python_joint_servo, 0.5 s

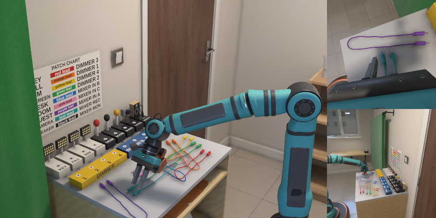R joints -46 -2 115 35 55 102, 407 514 52, -16 51 -85, 96 29 0, 23. Camera -710 1126 949, 76 -50 -41, -54 -84 2
arm.servo_j([-0.810, -0.030, 2.003, 0.603, 0.960, 1.787])
arm.gripper.move(0.023)

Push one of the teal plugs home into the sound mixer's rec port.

arm.servo_j([-0.805, -0.028, 2.015, 0.628, 0.947, 1.762])
